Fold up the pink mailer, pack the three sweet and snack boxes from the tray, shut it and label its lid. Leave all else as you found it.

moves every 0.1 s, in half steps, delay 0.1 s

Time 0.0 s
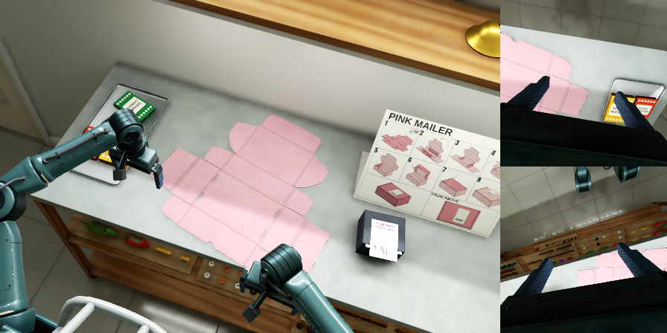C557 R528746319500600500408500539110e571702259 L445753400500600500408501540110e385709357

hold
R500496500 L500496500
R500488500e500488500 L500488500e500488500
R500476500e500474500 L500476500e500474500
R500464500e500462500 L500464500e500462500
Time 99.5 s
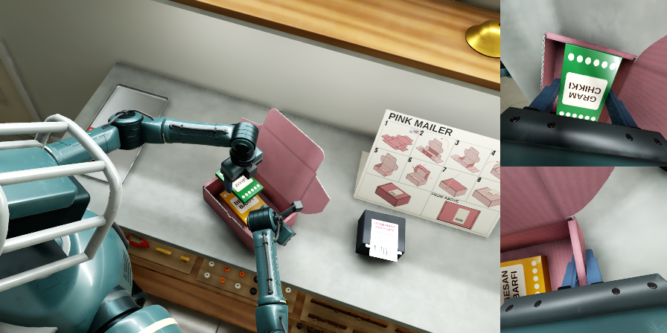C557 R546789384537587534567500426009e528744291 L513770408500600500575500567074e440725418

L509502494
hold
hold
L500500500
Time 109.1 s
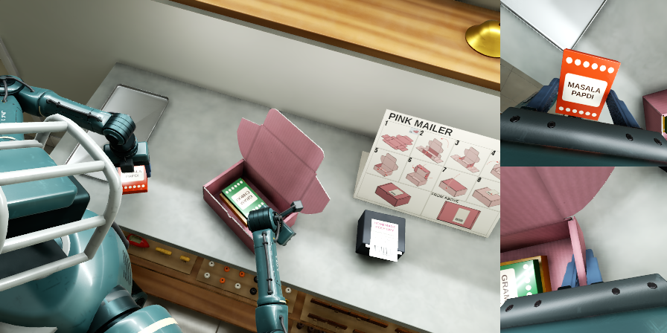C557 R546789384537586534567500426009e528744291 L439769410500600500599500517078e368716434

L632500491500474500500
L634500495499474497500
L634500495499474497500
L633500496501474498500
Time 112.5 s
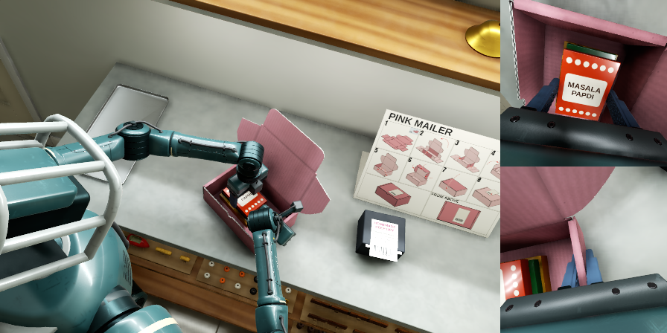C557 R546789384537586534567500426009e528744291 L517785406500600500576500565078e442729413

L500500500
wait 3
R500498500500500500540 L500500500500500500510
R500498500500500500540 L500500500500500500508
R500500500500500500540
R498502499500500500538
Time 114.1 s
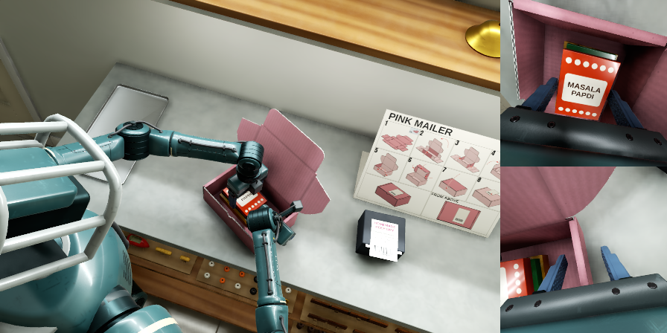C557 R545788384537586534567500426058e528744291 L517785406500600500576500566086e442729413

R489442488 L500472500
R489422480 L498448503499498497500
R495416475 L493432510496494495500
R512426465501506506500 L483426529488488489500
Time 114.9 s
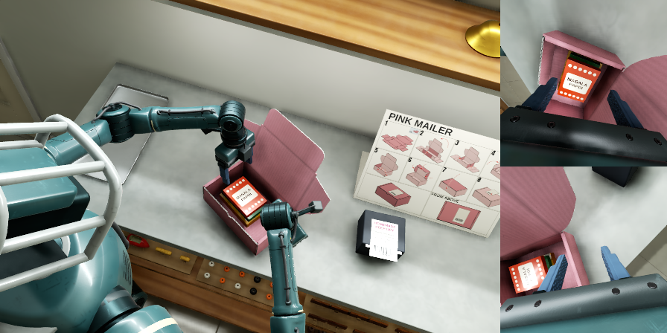C557 R549763372530591530552511415058e535736284 L509764418514598485563503578086e430726424

R518482484507574561500 L444460583468468473500
R517480485508576563500 L447460582466466475500
R518478488510578563500 L456460582468466476500
R517478490510578563500 L485460579471468475500
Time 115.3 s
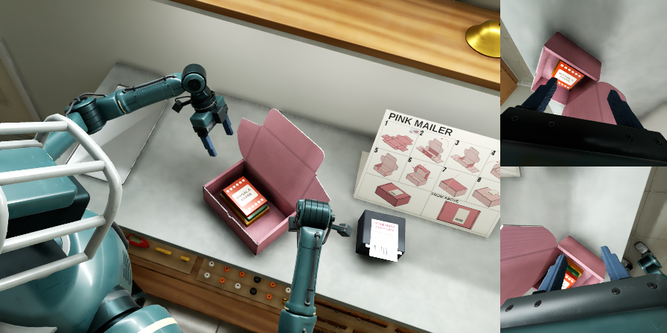C557 R553759368503596527492527404058e534736286 L497755435538587469544513589086e409729432

R517478490508576563500 L519462568472470476500
R520476492508576563500 L550476551476476481500e530490499
R524474500509578562500 L568492532481482485500
R534472518509578562500 L568514507490488490500
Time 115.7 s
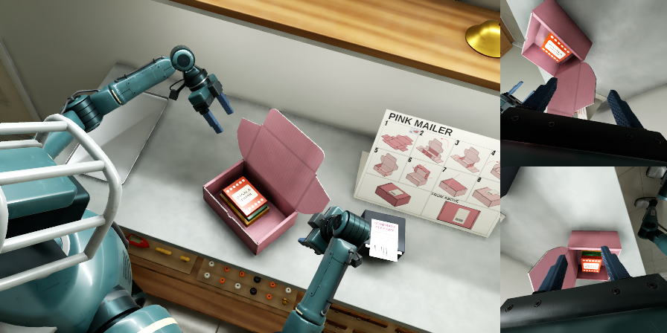C557 R557754366478589540432515428058e533737287 L502749448558573463528525593086e407728433

R542472538509576562500 L557532491496494495500
R543476558508566556500 L547542481
R538488569506556545500 L539542478
R522510568504538529500 L530534481
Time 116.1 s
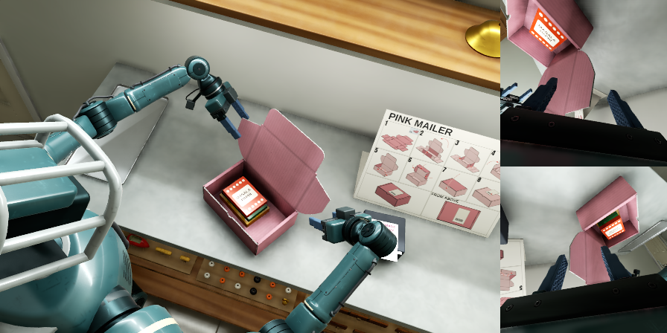C557 R565749373468575558406486468058e532737294 L513754447561570463525527593086e416729429

R503530560503520514500 L518522488
R487542551 L508510496
R481542545500502500500
R485536533 L500500500
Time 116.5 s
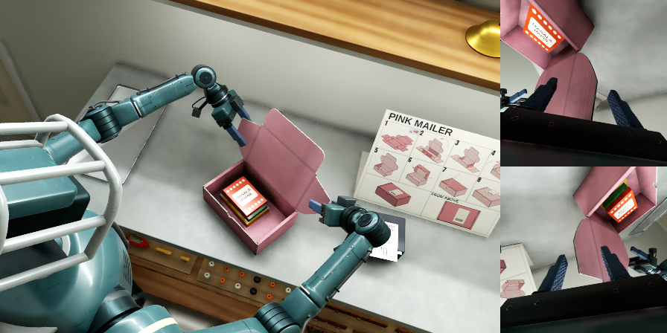C557 R566755387469569566405472485058e530736302 L517760444561570463525527593086e419731427

R491524520
R494510508
hold
R500500500
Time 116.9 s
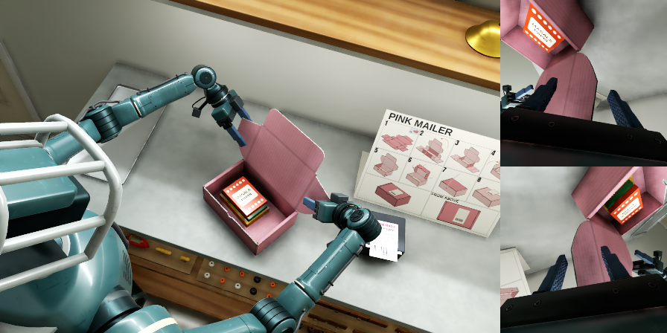C557 R564759391469569566405472485058e528737305 L517760444561570463525527593086e419731427

hold
R500500500500500500460 L500500500500500500460
R498498499500500500460 L498498499500500500460
R497498501500500500460 L498498496500500500460
R496496499500500500460 L496496495497502501460
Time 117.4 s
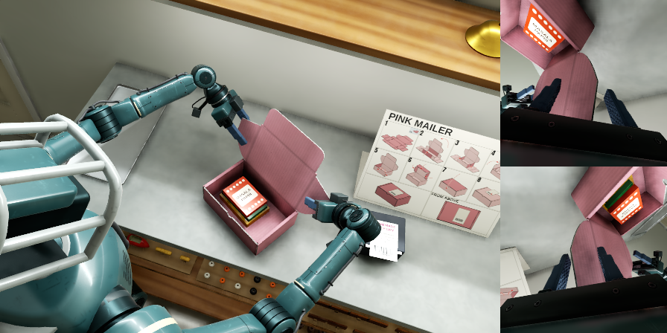C557 R564759391469569566405472485042e528737305 L517759444561570463525527593070e419731427

R493496500500500500462 L496496495497502501460
R491496499 L496494492500502500460
R490494500 L494494491500502500460
R493496500500500500500 L496494492500502500462
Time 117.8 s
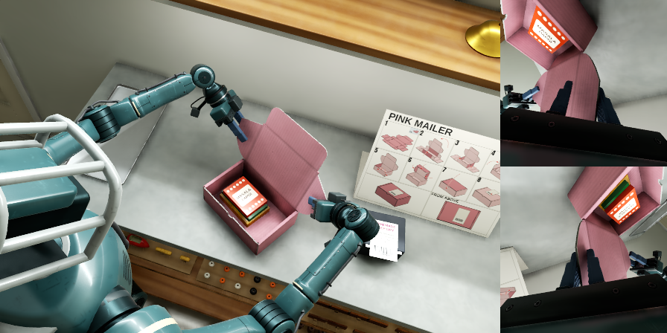C557 R562758391469569566405472485009e528738304 L516758443561570462526527592034e418731428

R496500499 L496494492498502499500
R494500498 L497494491
R489498498 L496492492500502500500
R488496499499502497500 L495496497503498499500
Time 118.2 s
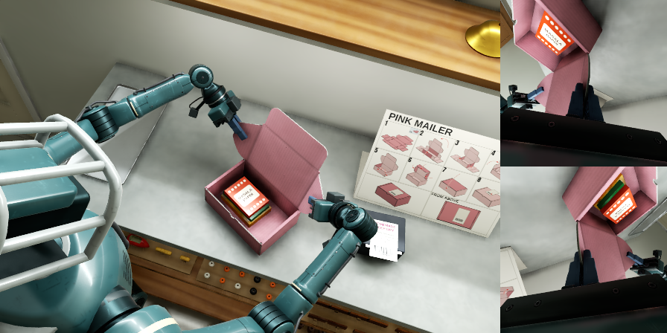C557 R561757391469568566405472485002e527739304 L515757441561569460528529591003e417732428

R488496497499508494500 L493496493507492497500
R483496493502518487500 L490496483514482493500
R480498491504528481500e468554461 L487496479521472490500
R475498490505536479500 L487496477524464490500
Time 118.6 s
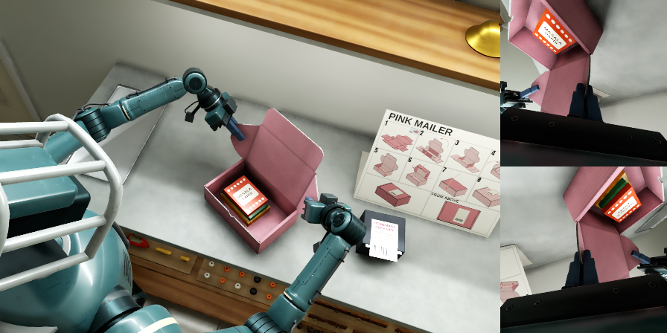C557 R559756390477568569403477491002e525745299 L514756440564569467522525594002e411735428

R475498490506538477500 L487498477523462487500
R475500490507542478500 L490500476522460486500
R476502493508544481500 L490502476522458486500
R476504496510546482500 L492502476520456485500
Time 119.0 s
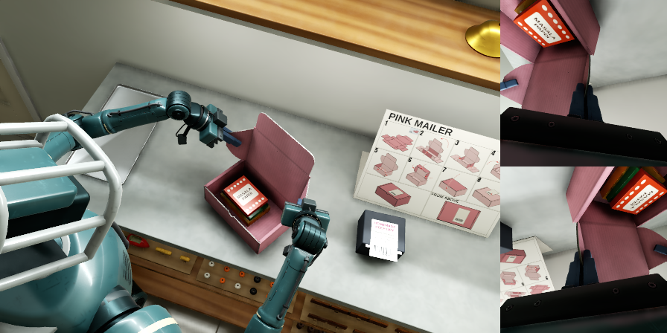C557 R553756388514564576403494523002e516757290 L510756434576566502491507599002e398741427

R476506496510544485500 L494504477518456484500
R478506497511546488500e423540513 L496504478517454482500
R478506500511548488500 L497504479514452480500
R478506500511550491500 L499504480511450481500
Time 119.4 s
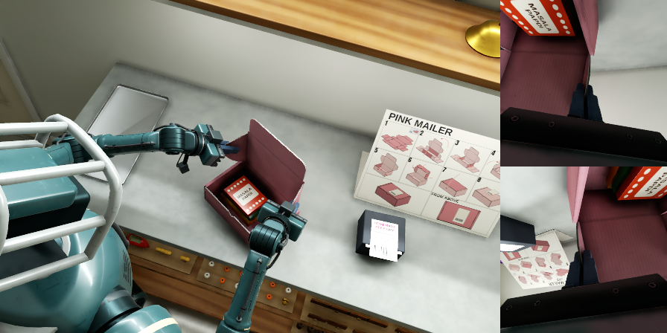C557 R548757387547553571416502555002e501766288 L509757429575556535458499591003e397751419

R478506500514550493500 L499504480512450479500
R479510498520544489500 L495508482514456473500
R479514495523534484500e432514497 L491512482519466469500e498540436
R481518489526520476500e461512461 L485516483524480465500e469530453
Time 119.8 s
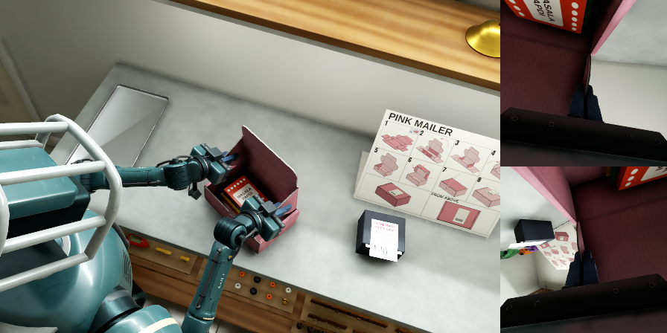C557 R544759387573538556440498580002e481772294 L508759425566541563430502571002e403762404

R482520483527508470500e472512442 L482518483530492463500e450524463
R484524482527500468500e470510441 L480522486534500465500e443518473
R484524484524496468500e482506449 L482522488534504468500
R489522488518496474500e493502464 L484520492527504475500
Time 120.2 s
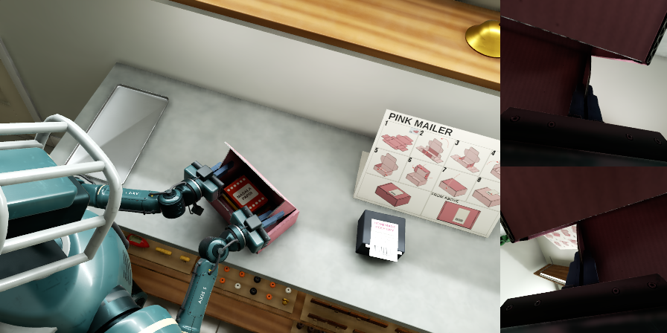C557 R540763384581508559442494581002e473774283 L504763422569511572428506569002e395767396

R491516492511498483500 L490514493520502482500
R495508497505500493500
L498500499503500495500
hold
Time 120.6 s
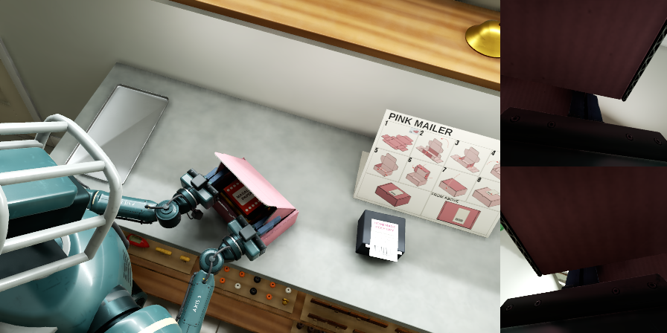C557 R539765382580494560439494579002e473775278 L503766421571496571429505571002e390768394

hold
L500498500502500497540
L500498500502500497540
L500498500501500498540
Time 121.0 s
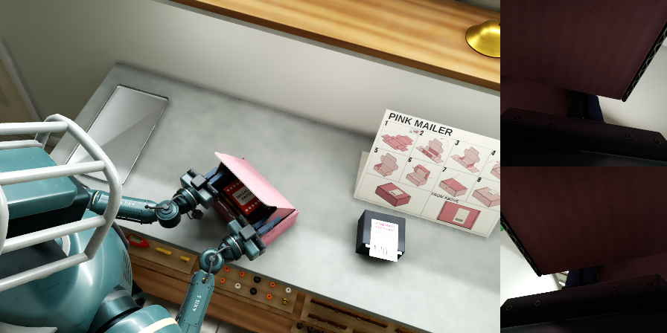C557 R539765382580495560440494580002e473775278 L503765421571496571429506571009e390768394

L500500500500500500532
hold
hold
hold
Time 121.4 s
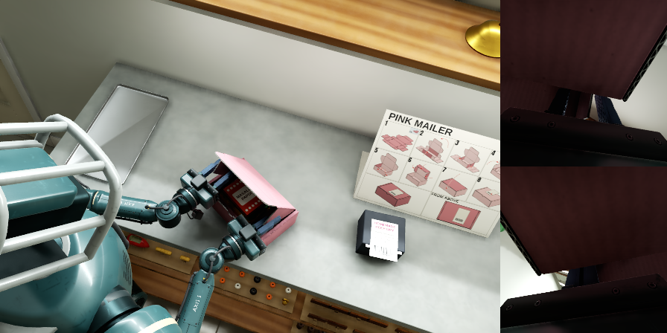C557 R539765382580495560440494580002e473775278 L503765421571495571430506571045e390768394

hold
L498500499
L495500497
L488500489
L472500474
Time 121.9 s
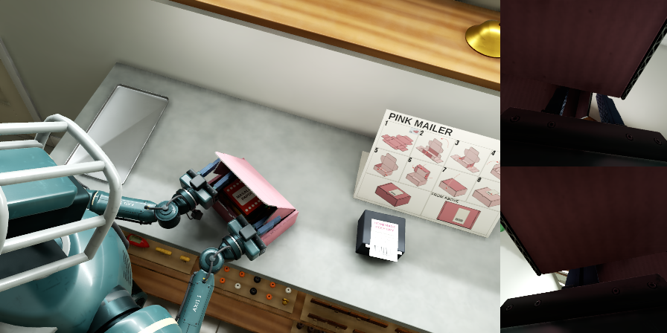C557 R539765382580495560440494580002e473775278 L502765420571495571429506571046e390768394

L456498458502500501500
L448494448504502505500
L451486440508504513500
L467468427522512535500e470494501
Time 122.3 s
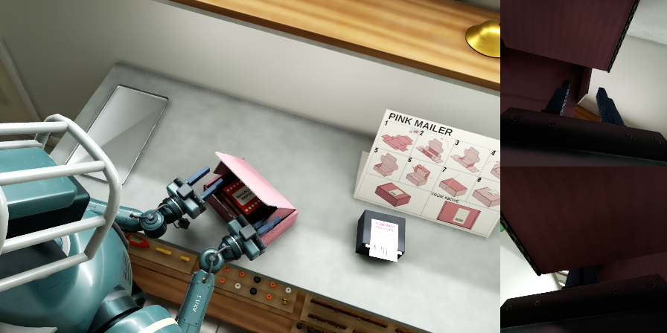C557 R539765382580495560440494580002e473775278 L493764411572496570430502572046e382769391

L486448418535518555500e496490524
L501436421543522568500e537482556
L509430426549526574500e573482557
L523424445549526577500e605484545
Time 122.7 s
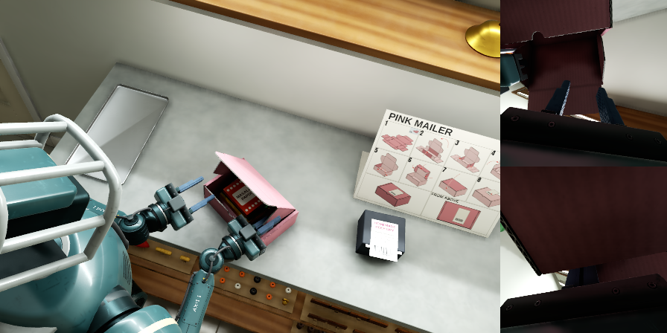C557 R539765382580495560440494580002e473774278 L490755396578507562444465575046e381767395

L535418463549526577500e641480531
L545412477549526577500e669460525
L549410485549526577500e681432522
L556420507546520568500e657406529
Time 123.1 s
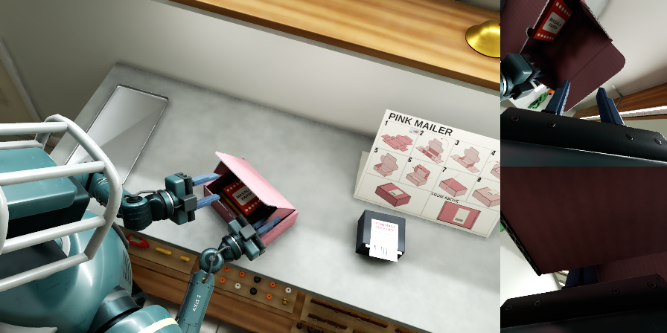C557 R539765382580495560440494580002e473775278 L498735387578534553498418557046e409762403

L563434531542512555500e618402529
R500500500 L564464548527504542500e570426521
L562494552511502530500
L548522543498502521500
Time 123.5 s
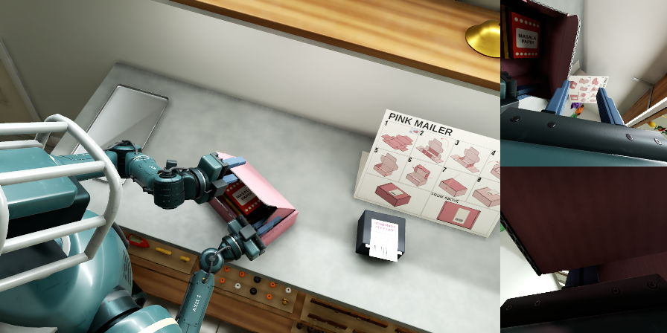C557 R539765382580495560440494580002e473775278 L509724392567547557532412535046e435743408

L534536533490500515500
L511540512488500511500
L490540490490500510500
L479544481487500515500
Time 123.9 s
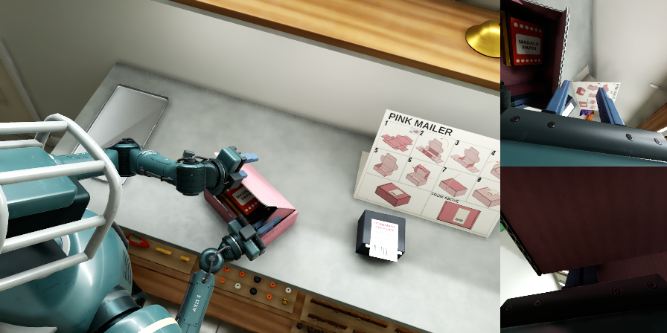C557 R539765382580495560440494580002e473774278 L516731398561559553544419539046e436742408

L480552484481500521500
L488558489480500523500
L495562497480498523500
L501550503483498518500
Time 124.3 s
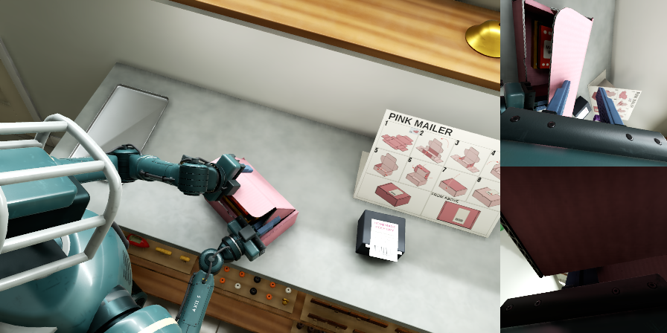C557 R538766382580494560440494580002e473774278 L513740395552573546555431548045e436745406

L504538505488500514500
L503524502
hold
L498508499
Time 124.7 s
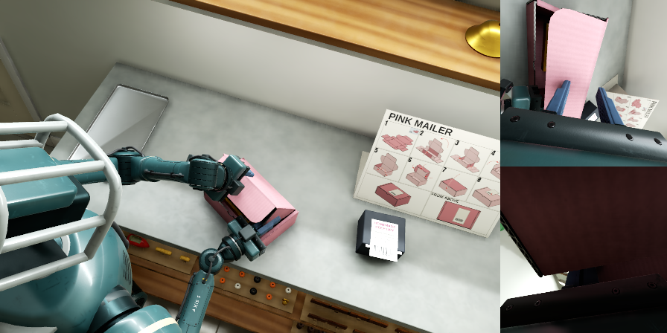C557 R538766382580494560440494580002e473774278 L514746396546579540560439552045e436746404

hold
R500500500500500500524
hold
hold
hold
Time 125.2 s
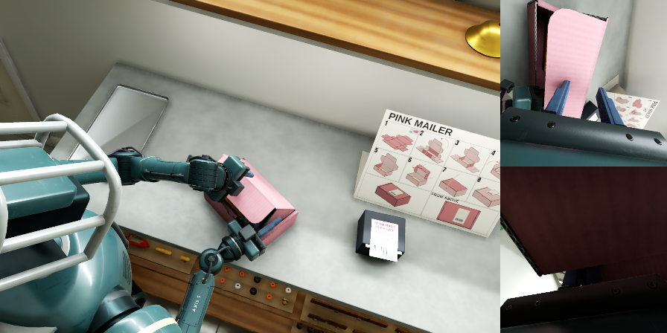C557 R538765382580494560440494579009e473774278 L514746396545579540560439552046e436746404

hold
hold
hold
R495500497
R486500488
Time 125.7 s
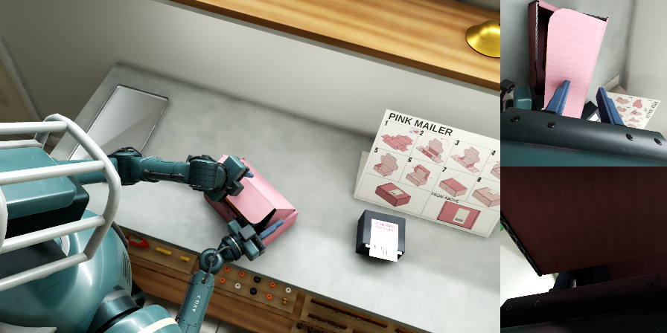C557 R538765382580494560440494580026e473774278 L514746396545580540560440552046e436746404

R468502473e485502468
R451502462497500501500e495500451
R443508466490498508500e504498452
R446514483482494516500e507496468
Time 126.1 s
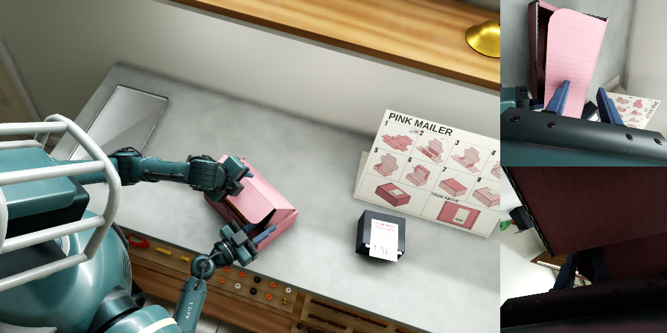C557 R532766377580495560440495580026e471775272 L514746396545580540560440552046e436746404

R456524504473490522500e505498493
R465530520470488526500e515500513
R479534520478492519500e520500516
R492536512489496509500
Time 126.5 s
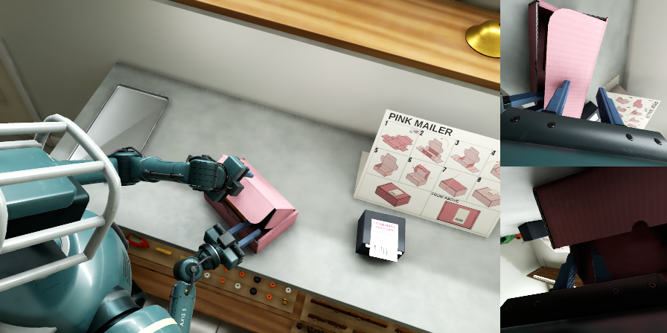C557 R522770377575518564435499576026e473774269 L514746396545580540560440552046e436746404

R499530504
R502518501
hold
R500516500
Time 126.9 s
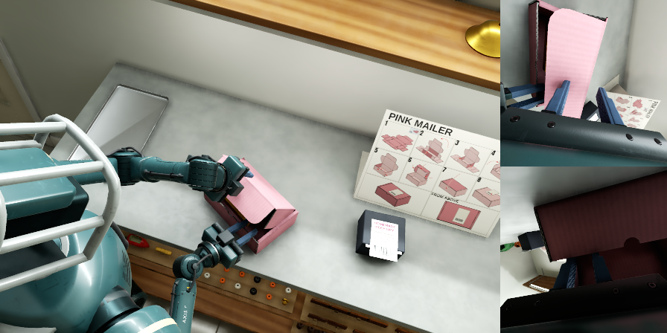C557 R521774378573523564434500575026e474774270 L513746396545580540560440552046e436746404

hold
hold
hold
L502508504
L504516505497500501500
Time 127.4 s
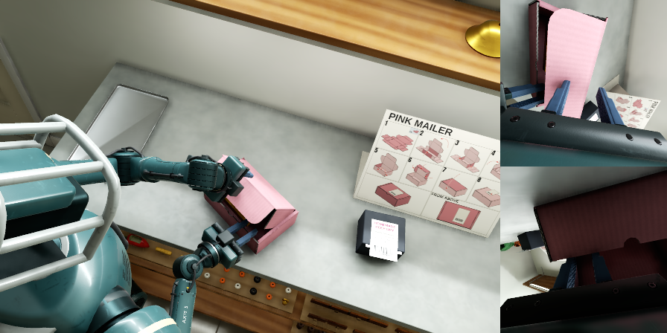C557 R521774378573522564434500575026e474774269 L513746396545580540560440552046e436746404

L505526506495500504500
L509534508495498507500
L509540508495498507500
L508544510494500505500
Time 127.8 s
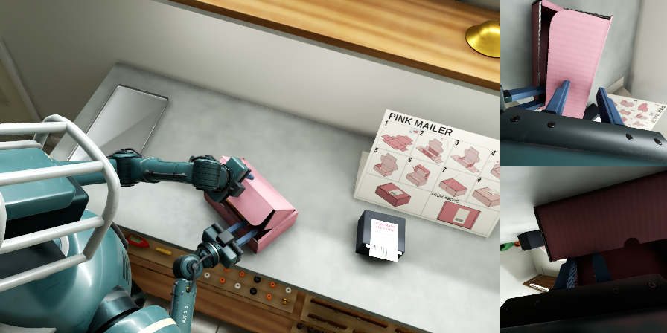C557 R521774378573522564434500575026e474774269 L514750396543582538562443554046e435747404

L509544511494500505500
L508544510497500505500
L505544506497500505500
L499544502497498505500
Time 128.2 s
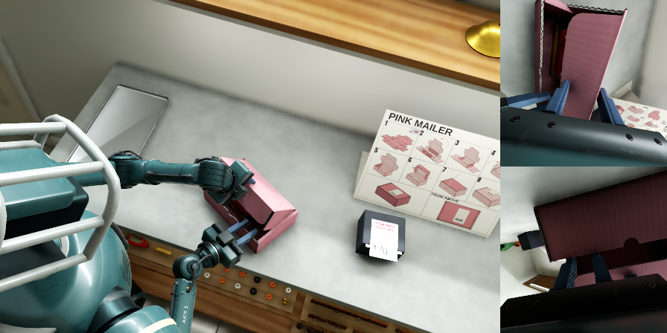C557 R521774378573522564434500575026e474774270 L515758397539585534565448556047e434749403

L496544499497498505500
L492544494497500505500
R500514500 L487540491495500507500
R496508492 L482532488494500508500
